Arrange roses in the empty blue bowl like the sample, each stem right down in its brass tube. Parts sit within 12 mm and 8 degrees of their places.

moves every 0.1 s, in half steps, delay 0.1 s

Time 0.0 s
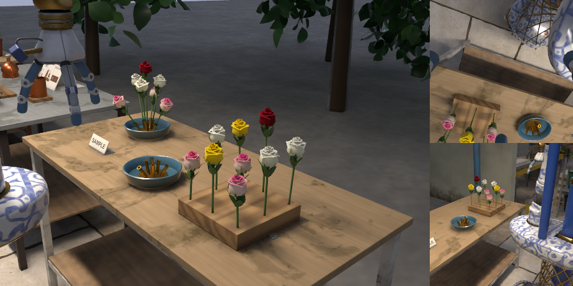C521 R429563459499600500449500586142t500418647i571541647m429541647e352498485

hold
B503500504
B512499514
B524497527
B533496537
B538496543
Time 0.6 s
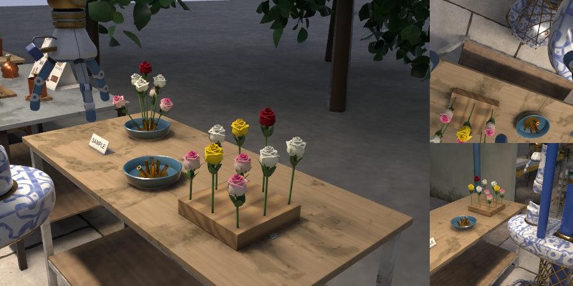C521 R436563466499600500445500583142t500418647i571541647m429541647e356498487

B538497543
B533498538
B524498528
B513499515
hold
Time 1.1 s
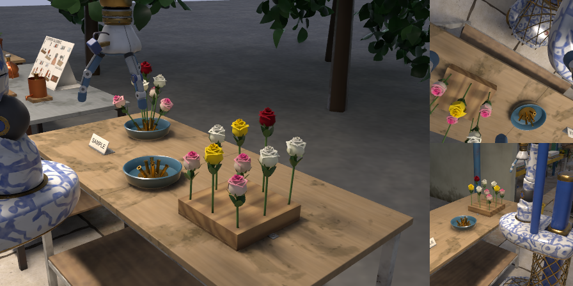C521 R452563486499600500434500575142t500418647i571541647m429541647e370498496

hold
hold
hold
hold
hold
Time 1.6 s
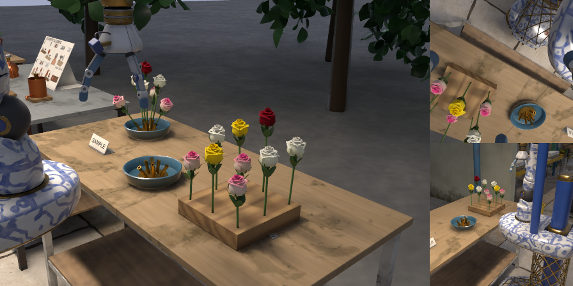C521 R452563486499600500434500575142t500418647i571541647m429541647e371498497

R509504511501502501500t500501500i499500500m501500500
R519510524504508504500t500507500i494497500m506497500
R537518543509516508500t500512500i490494500m510494500
R547522558512524511500t500511500i491494500m509494500
R556524569515528514500t500509499i491495499m509495499
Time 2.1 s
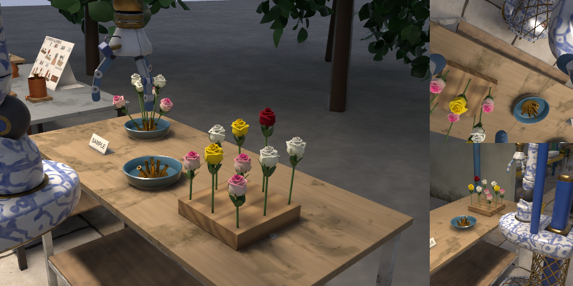C521 R457566492495600504440494580129t500428647i563536647m437536647e377498498

R556526572517530514500t500506500i491495500m509495500
R556526575519532515500t500505500i490495500m510495500
R554524579519532515500t500505500i490494500m510494500
R555524585519532515500t500507500i490494500m510494500
R556526586517532514500t500508500i490494500m510494500
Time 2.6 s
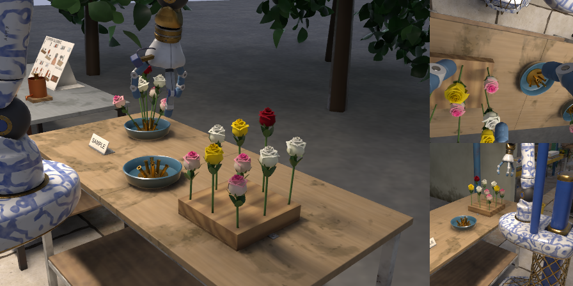C521 R471572513484596521467475591100t500438647i548528647m452528647e398500503

R555526588517532514500t500508500i496498500m504498500
R555526588519534515500t500508500i496498500m504498500
R554526579519534515500t500508500i497498500m503498500
R554530568519532515500t500508500
R555534552520532514500t500505499i490494498m510494498
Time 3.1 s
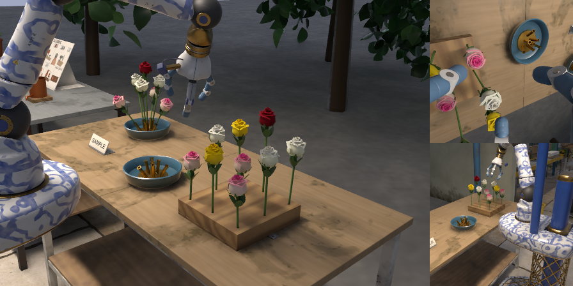C521 R485579535480589540499459591079t500451647i540524647m460524647e416506509

R556538540520534514500t500501500i499499500m501499500
R554542521517534514500t500501500
R553544511517534514500
R551546501517532514500
R547546500516528512500
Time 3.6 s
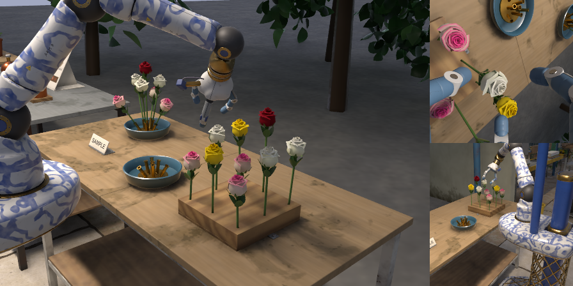C521 R499590543483579559531448580074t500454647i539522647m461522647e430515510

R537538502512522508500
R524528506507514504500
R511514505
hold
R500500500
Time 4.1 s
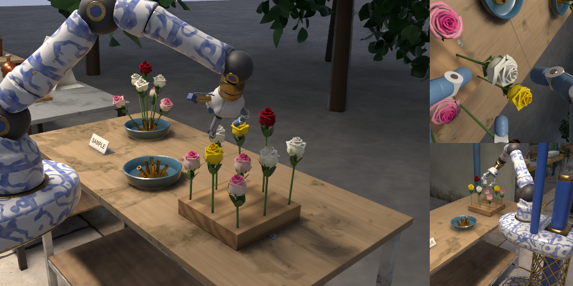C521 R506597545487574566544445571074t500455647i539522647m461522647e438522509

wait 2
R499506507501500501500
R498516514
R498530528
R497542538
R494544541
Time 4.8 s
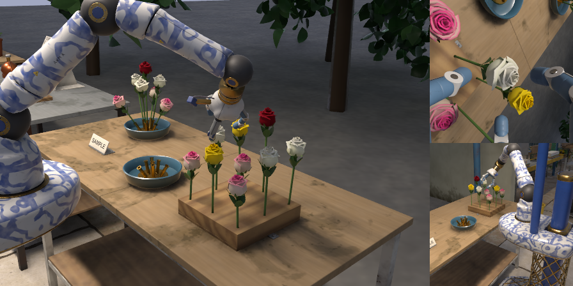C521 R506601548486573567545444570074t500455647i539522647m461522647e439523510

R494538536500502500500t500503500i497499500m503499500
R495528526i497498500m503498500
R496518516t500505500i493496499m507496499
R497508509t500501500i498499500m502499500
Ri501501500m499500500
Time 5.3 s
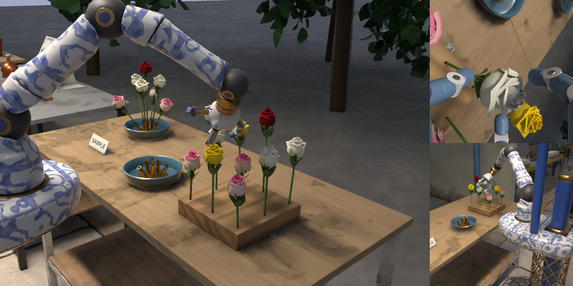C521 R504610556486573567545445570067t500458647i536520647m464520647e440525513

hold
Rt500503500i497498500m503499500
Rt500505500m505498500
Rt500505500i496497500
Rt500505500i496497500m504497500
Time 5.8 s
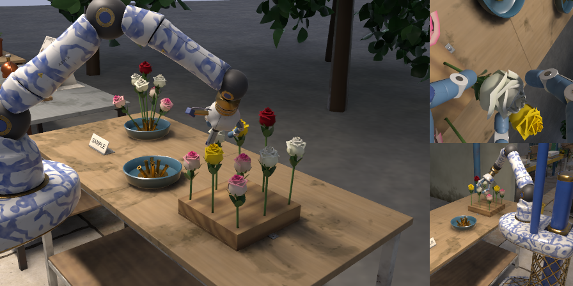C521 R504610556487573567545444570060t500461647i533519647m468519647e440525513

Rt500505500i495498500m504497500
Rt500505500i495498500m504497500
Rt500501500i499500500m501499500
Rt500503499i496497499m505498499
R500500500t500505498i493496497m507496497
Rm507496498
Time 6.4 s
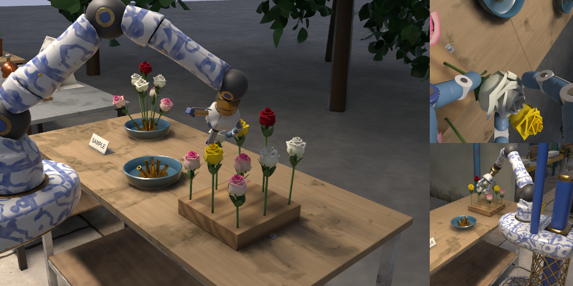C521 R504610556487573567545444570052t500466647i529517647m471517647e440525513

Rt500506499i493496498m507496498
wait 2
R500486500
R499470501
R499446504
R496428507
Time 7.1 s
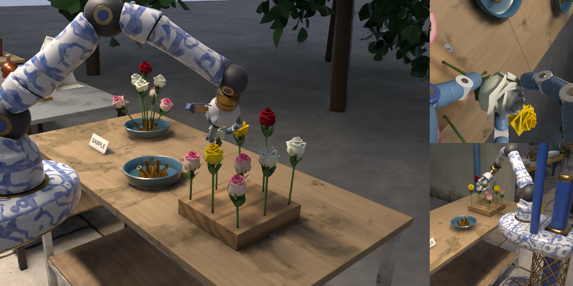C521 R504606556487573567545445570050t500466647i528516646m472516646e439524513

R483428515
R467442524501498499500
R445460541500498497500t500502499m507497498
R424472554498500496500i494498499
R414482562498500496500i494499499
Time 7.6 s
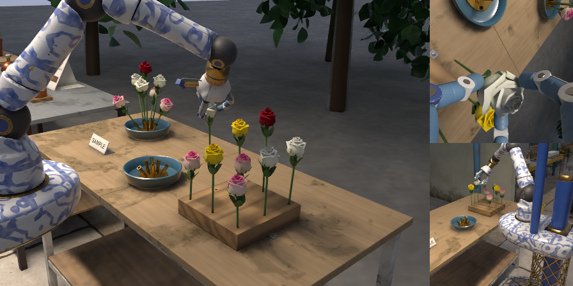C521 R496591563488574566544444570047t500469646i528515646m472515646e430515514

R411488562498500496500
R411492562498500496500
R410492560497498494500
R410492560497498492500m507498498
R410494558495500490500
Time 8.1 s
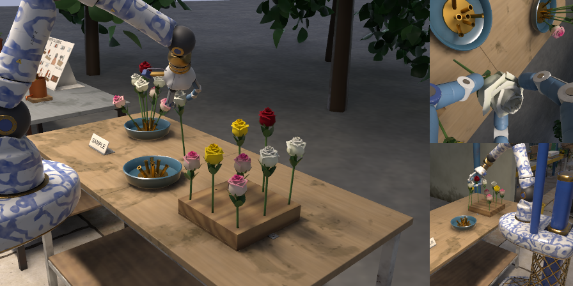C521 R473588579492575565541443571046t500469646i527515646m472515646e410505515

R407498555494500489500
R405502553495498490500
R407502555497498492500
R407504555
R412508552498500496500
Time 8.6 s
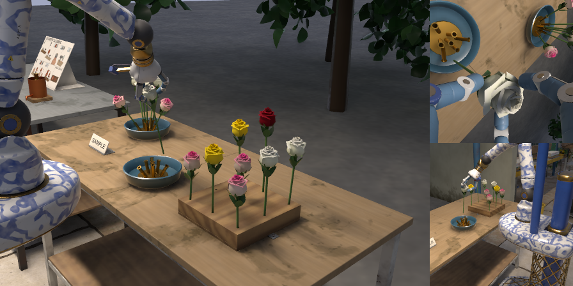C521 R448589594499578562535442574046t500469646i527515646m473516646e393499512

R423512546498500496500i494500498
R448516531
R471520516m507497498
R489514506500500500500i495499499
hold
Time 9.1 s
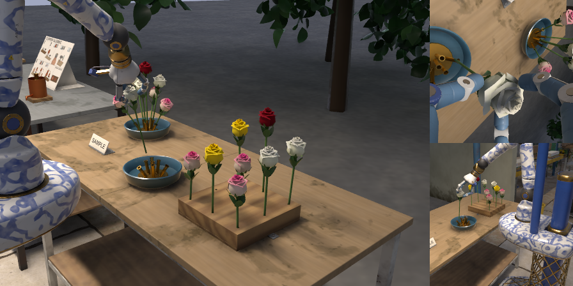C521 R434593603500579561534442574046t500469646i526515646m473516646e388499511

hold
R501500499
hold
R501500499497500500500
R503500497494500500500
R503502497493500499500
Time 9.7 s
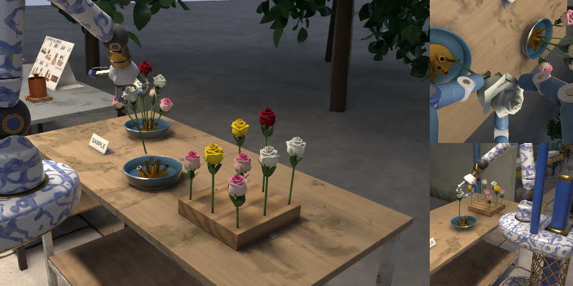C521 R434593602501579561534443574046t500469646i526515646m473515646e389499512

R501502496493502499500
R500502497494502500500
R500502497496502502500
R501504499496500502500
R501502499496500502500
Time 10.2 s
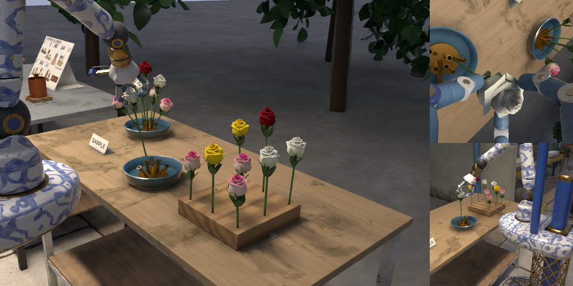C521 R434594602501583556535447577045t500469646i526515646m473515646e389499512

R501502499497500500500
R501504499497500500500
Rm507497498
R500504500i496500499
R501506499
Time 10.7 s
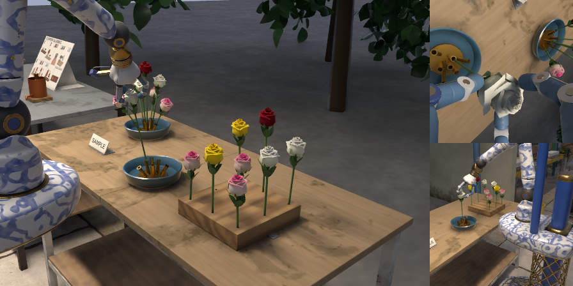C521 R434595601501584554535449579045t500469646i526515646m473515646e389499513

R503510500
R503512500
R503512500m507497498
R503510500499500499500
R501510501
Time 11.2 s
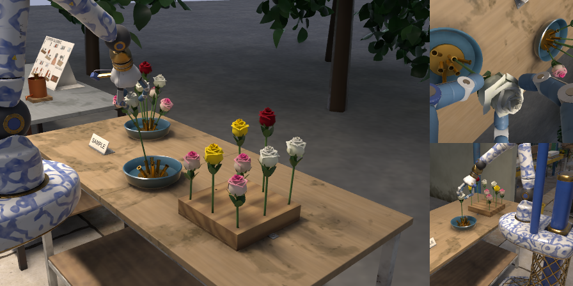C521 R435597601501584554535449579045t500469646i526515646m473515646e391499514

R502510504497502500500i496499499
R502510504m508497498
R503510503
R503510503497500500500
R503510503m507498498
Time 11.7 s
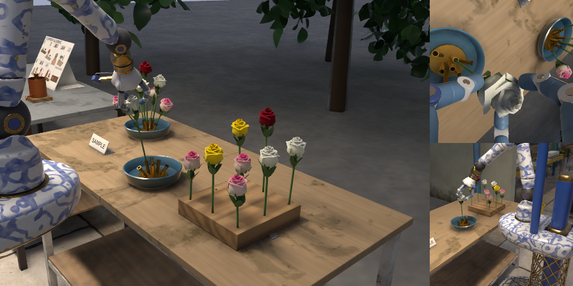C521 R435600602501585553536450579045t500469646i526515646m474515646e392500516

R502510504
R503510503
R503510500
R503512500t500501500m507497498
R503512500
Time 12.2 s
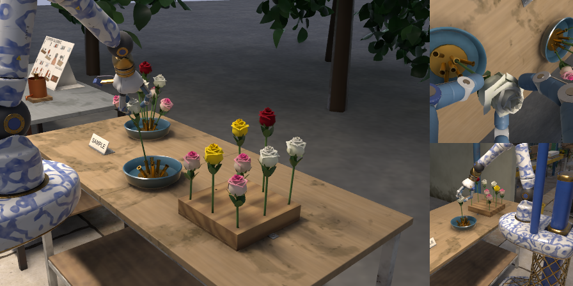C521 R436603602501586552536451580045t500469646i526515646m474515646e394501518

R503510500
R501510499i496500499
R501510499
R503510500
R503512500499500499500m507497497
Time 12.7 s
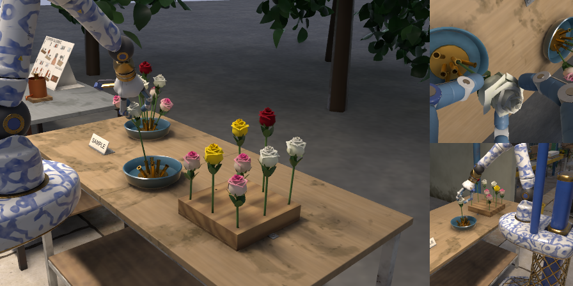C521 R437606602501586552536451580045t500469646i526515646m474515646e396501519

R501512499
R501510499
R501512499i495499499m505497498
R500498500
hold
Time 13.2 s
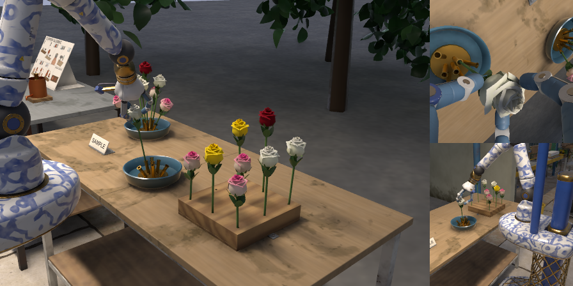C521 R437608602502586551535452580045t500469646i528516646m476516645e397502521

hold
Rm505498499
hold
Rt500503499
Rt500501499i497499499m502499499
R500498500t500499500i500499500m500500499
Ri501500500m499500500
Rt500498500i502501500m499501500
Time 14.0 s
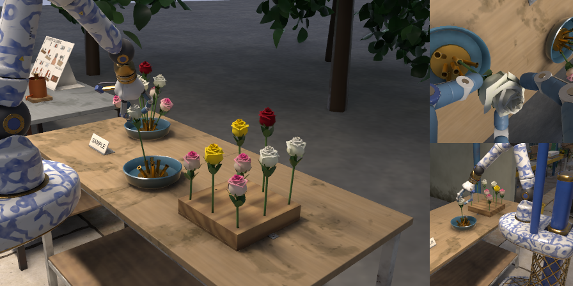C521 R437608602502586551535452580047t500468646i528516646m474515645e397502520

Rt500498500i502502500m498501500
Rt500497500i502502500m497502500
Rt500492500i507504500m492505501
Rt500490500i509505500m490506501
Rm491505501
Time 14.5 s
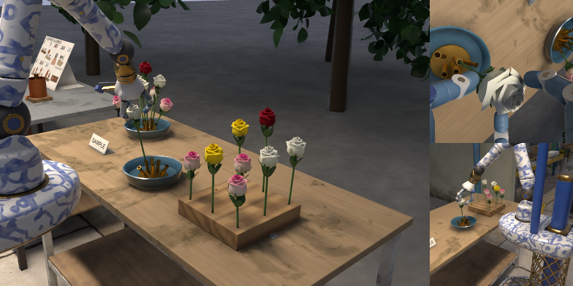C521 R437608602502586551535452580060t500461646i533519646m468518646e397501520

hold
Rm497502500
hold
hold
hold
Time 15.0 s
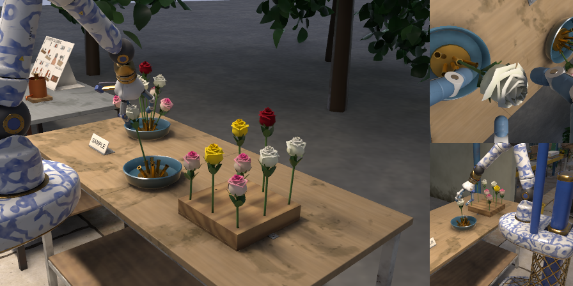C521 R437608602502586551535452580073t500456646i539522646m461522646e397501520

R498488496
R498474490
R499454480500502500500
R505440469500506503500
R526444455500514503500
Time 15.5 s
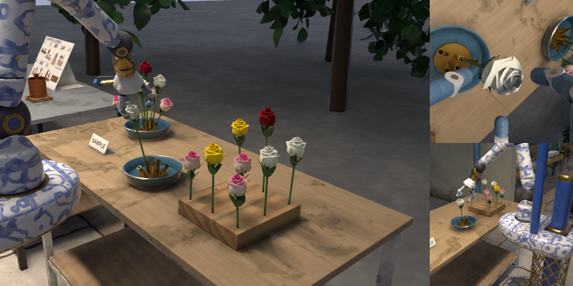C521 R437601599502586551536452580074t500456646i539522646m461522646e393500517

R549460442499524504500
R568480435499532507500
R577492433499538507500
R582502431497540506500
R583508430497540506500
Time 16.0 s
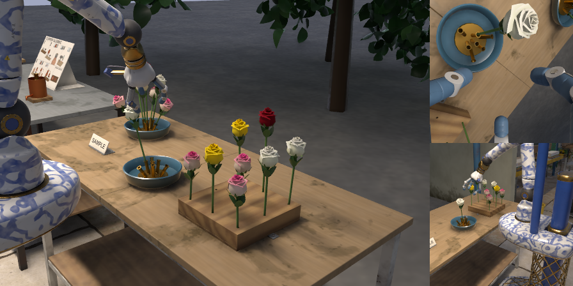C521 R452594583511587549558455568074t500456646i539522646m461522646e389498509

R583514430497538506500
R583518430497538506500
R584520428499538507500
R583520427500538506500
R582522429499540504500
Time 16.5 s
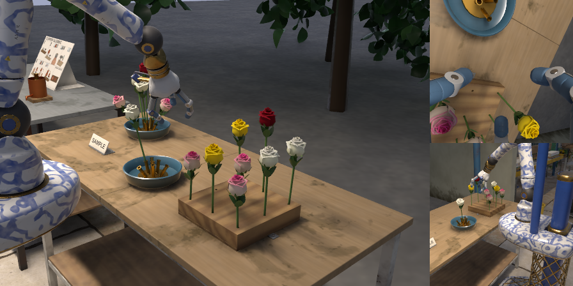C521 R474598565521588542581460544074t500456646i539522646m461522646e396500510

R582520431497540506500
R582518434497540506500
R582518434497540506500
R582516437499538504500
R580514438499538504500
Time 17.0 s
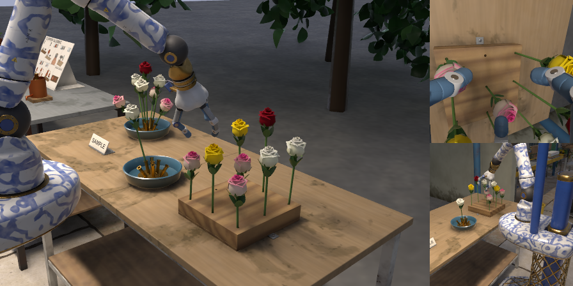C521 R496603547529590532593466513074t500456646i539522646m461522646e407503514

R578514441499536504500
R572516447499534504500
R556514462499524501500
R535512478499514501500
R515506490
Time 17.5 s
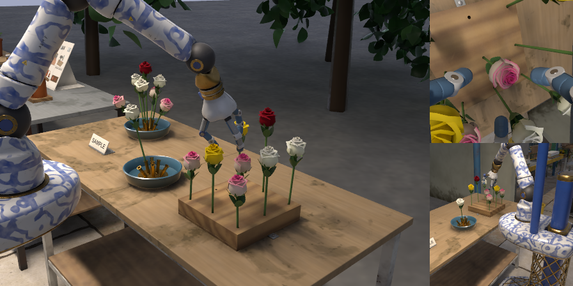C521 R514607533533592522594470488074t500456646i539522646m461522646e420510517

hold
hold
hold
hold
R503508503
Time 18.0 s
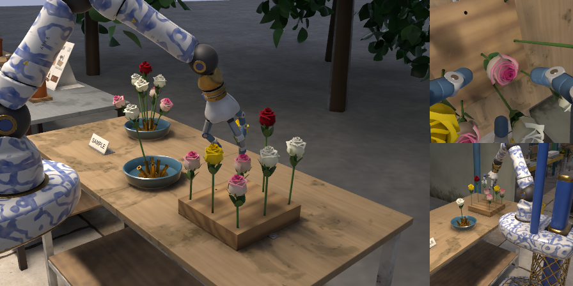C521 R515608532533592521594470486074t500456646i539522646m461522646e422511518

R509520505
R516538509
R519554512
R520556514499500499500
R519550512t500502500i498499500m502499500
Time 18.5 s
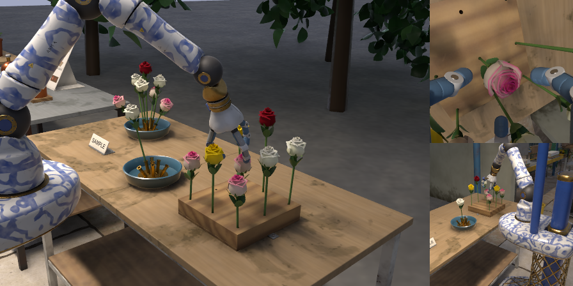C521 R518617535532592521594470486074t500456646i539522646m461522646e427515519

R514536508t500501500
R509524505t500505500i493496499m507496499
R503512503t500503500i497498500m503498500
Rt500503500i496498500m504498500
Rt500500501i501501501m499500501
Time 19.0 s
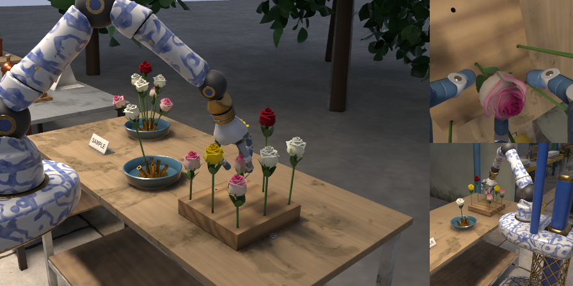C521 R521624536533592521594469487063t500460646i534519646m466520646e433519521

Rt500502501i498499501m501499501
Rt500505500i496498500m504498500
Rt500506500
Rt500506500i495497500m505498500
Rt500505500i496497500m504498500
Rt500505500i496497500m504498500
Rt500501500i500499500m504497500
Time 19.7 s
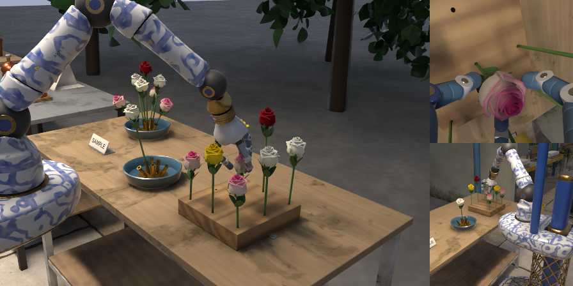C521 R521624536533592521594469487051t500467647i529517647m471517647e433519521

Rt500502499i497498499m502499499
Rt500506498i493496498m506496498
Ri492496498
hold
hold
R500486500i494496498
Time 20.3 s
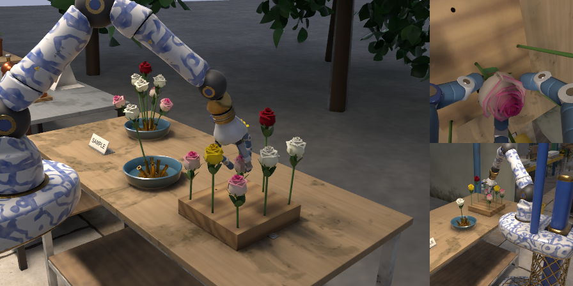C521 R521624536533592521594469487047t500469647i527516647m472516646e433519521

R500468500
R501440501
R499424504
R488428519497496500500
R470446538494492500500
